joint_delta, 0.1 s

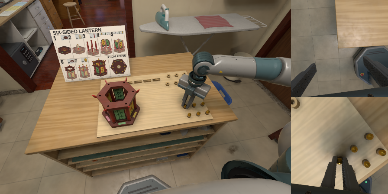R joints 73 64 -84 128 -102 87 -63, 460 -323 33, 0 0 -100, -80 -59 0, 15. L joints -10 113 14 127 110 -79 40, 409 442 229, 0 0 -100, 0 -100 0, 128. Torso joints 660. Base. Head -14 50. Camera 128 -19 580, 62 -16 -77, -25 -97 0

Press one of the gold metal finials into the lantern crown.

R501500501500501501500485 B500500500
